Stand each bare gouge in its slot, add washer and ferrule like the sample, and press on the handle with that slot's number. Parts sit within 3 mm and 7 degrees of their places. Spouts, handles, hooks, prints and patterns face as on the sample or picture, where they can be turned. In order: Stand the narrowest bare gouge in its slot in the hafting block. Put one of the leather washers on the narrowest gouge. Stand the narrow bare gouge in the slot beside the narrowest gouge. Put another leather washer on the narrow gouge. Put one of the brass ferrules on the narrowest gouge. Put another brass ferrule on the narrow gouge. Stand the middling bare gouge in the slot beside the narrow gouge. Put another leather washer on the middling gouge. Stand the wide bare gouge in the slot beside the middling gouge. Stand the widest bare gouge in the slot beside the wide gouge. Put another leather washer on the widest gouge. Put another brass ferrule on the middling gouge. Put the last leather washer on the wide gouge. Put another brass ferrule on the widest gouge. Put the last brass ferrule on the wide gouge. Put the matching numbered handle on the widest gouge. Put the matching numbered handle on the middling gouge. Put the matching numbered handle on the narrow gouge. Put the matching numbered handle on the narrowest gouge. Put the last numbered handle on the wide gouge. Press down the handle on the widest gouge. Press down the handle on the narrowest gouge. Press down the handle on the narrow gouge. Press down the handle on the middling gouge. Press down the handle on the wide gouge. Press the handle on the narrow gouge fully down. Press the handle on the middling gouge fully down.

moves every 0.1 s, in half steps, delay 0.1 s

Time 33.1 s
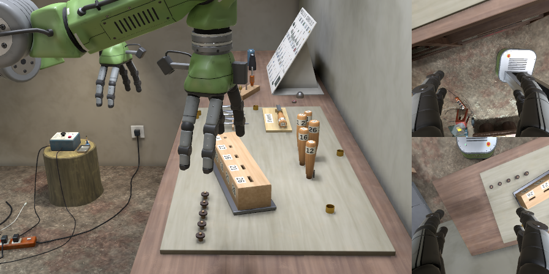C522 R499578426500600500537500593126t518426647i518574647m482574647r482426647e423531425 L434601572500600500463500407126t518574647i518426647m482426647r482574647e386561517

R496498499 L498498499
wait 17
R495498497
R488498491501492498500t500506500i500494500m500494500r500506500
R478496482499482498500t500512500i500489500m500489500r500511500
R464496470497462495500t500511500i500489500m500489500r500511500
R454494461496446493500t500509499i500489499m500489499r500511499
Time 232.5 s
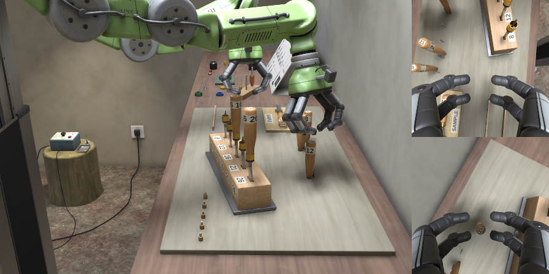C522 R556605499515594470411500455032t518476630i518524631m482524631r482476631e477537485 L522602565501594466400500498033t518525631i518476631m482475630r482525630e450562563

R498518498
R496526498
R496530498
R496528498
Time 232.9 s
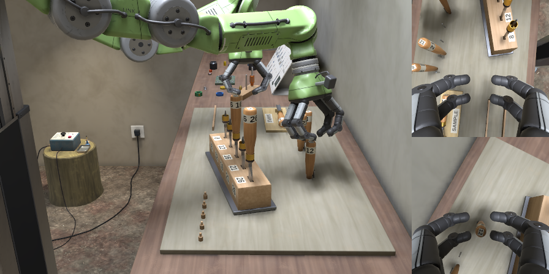C522 R556609499515594470411500455032t518476630i518524631m482524631r482476631e477537485 L522602565501594466400500498033t518525631i518476631m482475630r482525630e450562563

R498524498
R496520498500500500500
R496516498t500504500i500497500m500497500r500503500
R496510496t500510500i500491500m500492500r500508500
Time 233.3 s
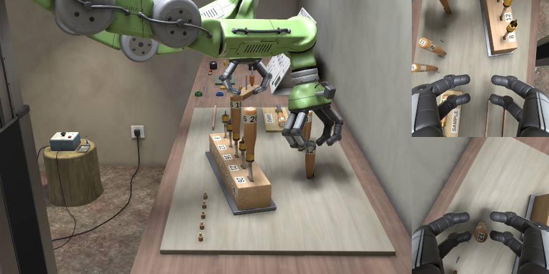C522 R557614499515594470411500455032t518476630i518524631m482524631r482476631e478538486 L522602565501594466400500498033t518525631i518476631m482475630r482525630e450562563

Rt500513500i500488500m500488500r500512500
Rt500499500i500499499m500499499r500501499
R496500498t500499499i500498498m500497498r500503498
R496500498t500499497i500496496m500494495r500506495
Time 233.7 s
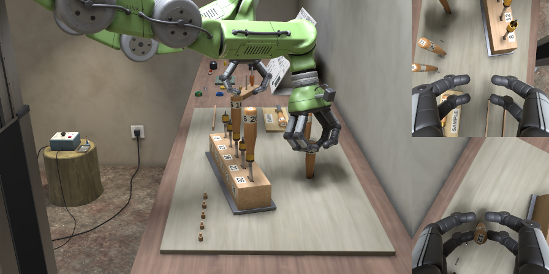C522 R556616499515594470411500455018t518482630i518517630m482518630r482482630e479538486 L522602565501594466400500498033t518525631i518476631m482475630r482525630e450562563

Rt500504497i500493496m500492496r500508496
Rt500505498i500493497m500491496r500509496
Rm500491497r500509497
Rt500502500
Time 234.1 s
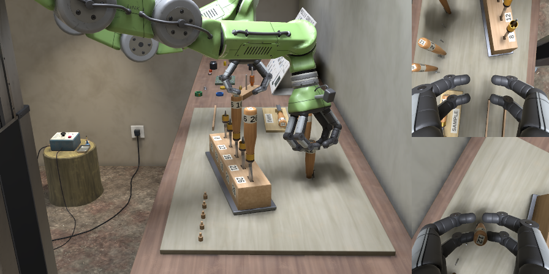C522 R557616499515594470411500455007t518487627i518510626m482517629r482483629e479538486 L522602565501594466400500498033t518525631i518476631m482475630r482525630e450562563

Ri500499500
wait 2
R496490496
R496484496
R496476498
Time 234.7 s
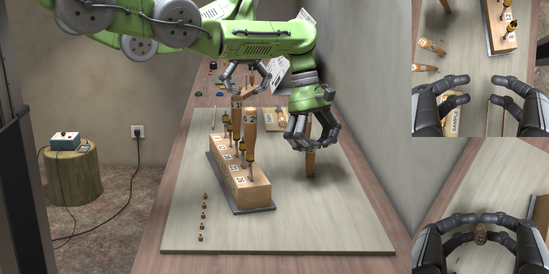C522 R556614499515594470411500455004t518488628i518508626m482517630r482483630e478538486 L522602565501594466400500498033t518525631i518476631m482475630r482525630e450562563

R496472498
R496474498
R496480496
R496488496
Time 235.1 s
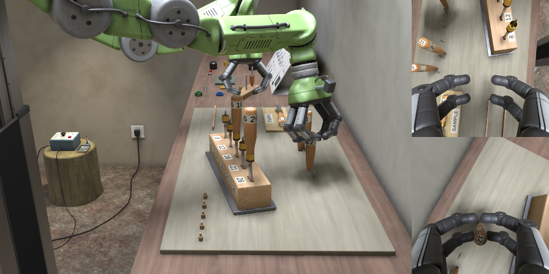C522 R556610499515594470411500455004t518488628i518508626m482517630r482483630e478538485 L522602565501594466400500498033t518525631i518476631m482475630r482525630e450562563

hold
R498498498
hold
hold
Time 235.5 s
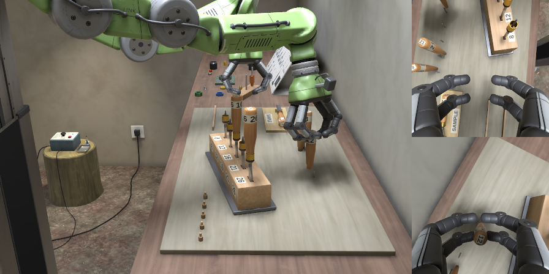C522 R557609499515594470411500455004t518488628i518508626m482517630r482483630e478538485 L522602565501594466400500498033t518525631i518476631m482475630r482525630e450562563

hold
hold
hold
R494496496
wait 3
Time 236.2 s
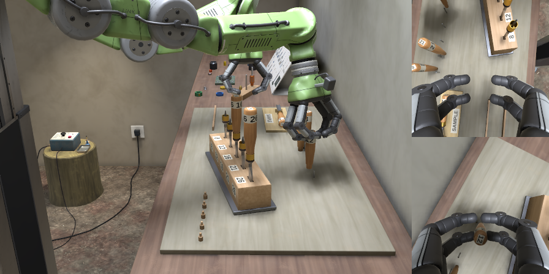C522 R556609499515594470411500455004t518488628i518508626m482517630r482483630e477538485 L522602565501594466400500498033t518525631i518476631m482475630r482525630e450562563

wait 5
R492492500502508498500 L504498498502510496500t500499499i500501500m500501500r500499500
R486486503506518496500 L512500495502520492500
R480478505514536493500 L520500495503536484500
R476472505520552493500 L526500494507552478500
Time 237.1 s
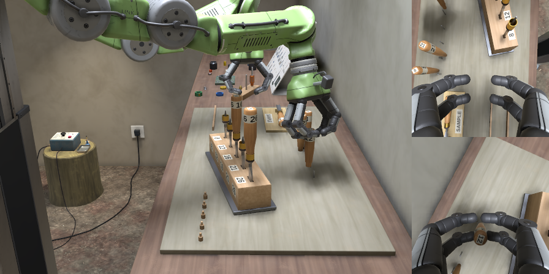C522 R555608500515595471407503463004t518488628i518508626m482517630r482483630e475540484 L524602565501594466400504507032t518524630i518476631m482476630r482524630e452562563

R474470506521564491500 L530498492508564473500
R474470506522570493500 L530500492510570471500
R476472505522572495500 L528500494512572469500
R478472505522574497500 L526500494512572471500
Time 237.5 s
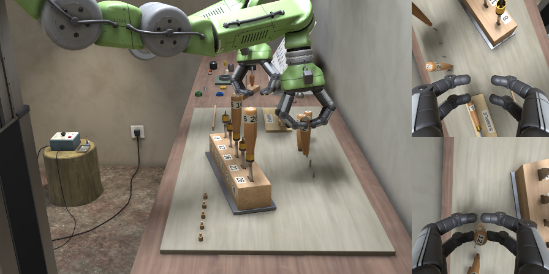C522 R550602502509598480401511509004t518488628i518508626m482517630r482483630e473542482 L530603564505596471416520551031t518524630i518477631m482476630r482524630e455561563

R478476505520574497500 L524498495512574473500
R478478505518576499500 L522500495512574473500
R480476505516576503500 L520500495514574473500
R480476503516574505500 L520500493515572475500
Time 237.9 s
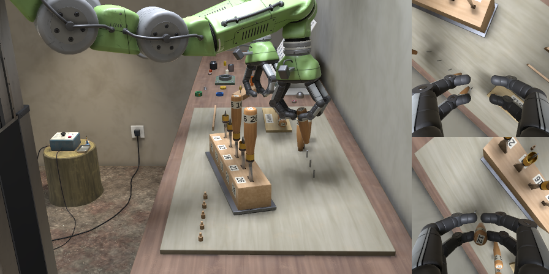C522 R546598503504599490417509554004t518488628i518508626m482517630r482483630e473544480 L535603564508596475453526584031t518524630i518477631m482476630r482524630e456560562

R480478503514574505500 L520498493517572477500
R480478503514576507500 L520498495517574477500
R482476503513576509500 L518498495519574479500
R482478503513576511500 L518500495519574481500
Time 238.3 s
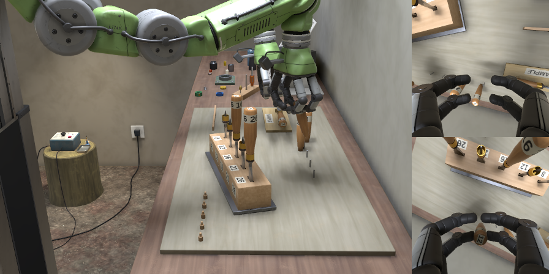C522 R542593505497600501463498593004t518488628i518508626m482517630r482483630e473545477 L541603563513597481513518598031t518524630i518477631m482476630r482524630e458559560

R480478503511574513500 L518500495519574481500
R478478505511574515500 L518500495519574481500
R478476505509574517500 L518500495521574483500
R478476505507574520500 L518500495521574483500e508486494
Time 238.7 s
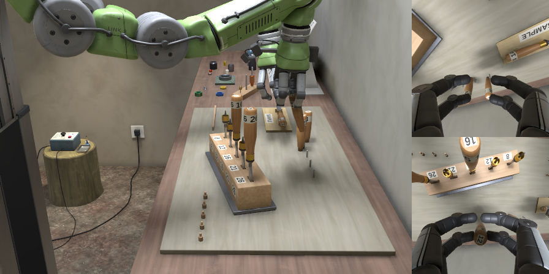C522 R539589507492599511509490599004t518488628i518508626m482517630r482483630e473546475 L544604562517597485557503582031t518524630i518477631m482476630r482524630e459558559

R478474505505574522500 L518498495523574485500
R474472506505572524500 L518498495523574485500
R472472506503568524500 L518500493523574487500
R474470508503560522500 L520500495523574489500
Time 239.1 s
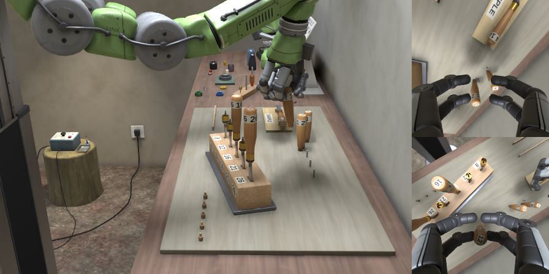C522 R534583509485596522565492576004t518488628i518508626m482517630r482483630e472545473 L549604562521597491592483534031t518524630i518477631m482476630r482524630e460556558

R478474505503544518500 L520500495525574488500
R484482503503526512500 L520500495527574488500
R490490501500512506500 L520500495527574490500
L522498495527572490500
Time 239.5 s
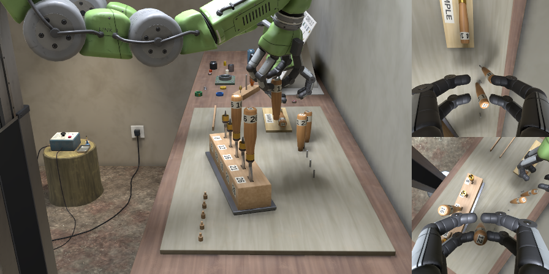C522 R530579510482594528584500555004t518488628i518508626m482517630r482483630e471543472 L554605561525597496594474479031t518524630i518477631m482476630r482524630e462554556

L522500495528572492500
L524500495530572494500
L526500494530572494500
L528498494530572494500
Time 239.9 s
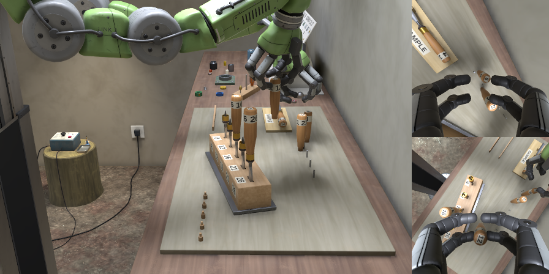C522 R530579510482594528584500554004t518488628i518508626m482517630r482483630e471542472 L559605560528596501573479436031t518524630i518477631m482476630r482524630e464553555

L528500492530568496500
L530500492528562498500
L524502495520546499500
L516498497512528499500
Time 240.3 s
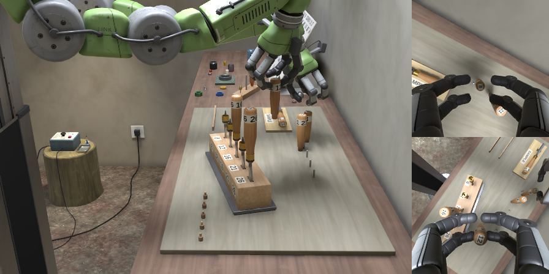C522 R530579510482594528584500554004t518488628i518508626m482517630r482483630e471542472 L566606559532594506529496404031t518524630i518477631m482476630r482524630e469551554

L506498498506512500500
hold
hold
L498498498500500498500
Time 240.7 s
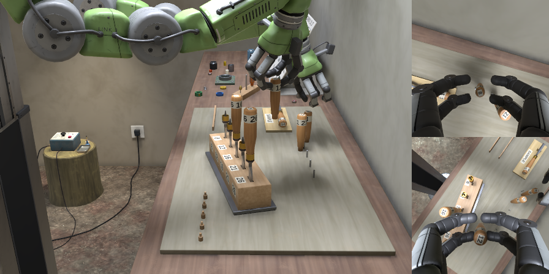C522 R530579510482594528584500554004t518488628i518508626m482517630r482483630e471542472 L568606559533594507521500402031t518524630i518477631m482476630r482524630e469550554

L498498498
hold
hold
hold
hold
